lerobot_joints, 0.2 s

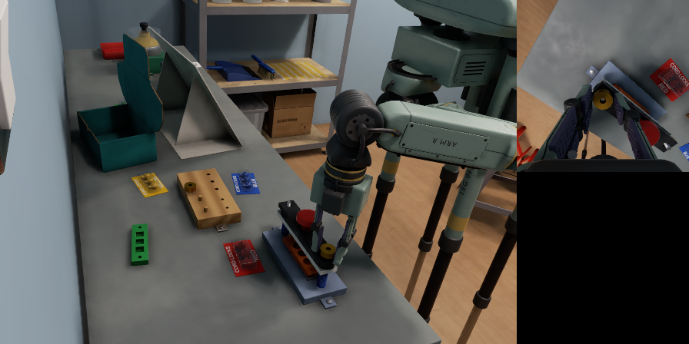R joints -98 100 76 115 74 98 119, 559 265 113, 0 -1 -100, 66 -75 1, 32. Torso joints 568. Base. Camera 920 764 611, -34 -79 -51, -93 35 7
{"j1.pos": -97.7, "j2.pos": 100.2, "j3.pos": 76.0, "j4.pos": 115.0, "j5.pos": 74.3, "j6.pos": 97.9, "j7.pos": 119.2, "grip.pos": 27, "t1.pos": 568.2, "forward.pos": 0.0, "left.pos": 0.0, "turn_left.pos": 0.0}

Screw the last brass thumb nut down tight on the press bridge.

{"j1.pos": -97.7, "j2.pos": 100.2, "j3.pos": 76.0, "j4.pos": 115.1, "j5.pos": 74.4, "j6.pos": 97.9, "j7.pos": 119.5, "grip.pos": 30, "t1.pos": 568.2, "forward.pos": -0.1, "left.pos": 0.0, "turn_left.pos": 0.0}
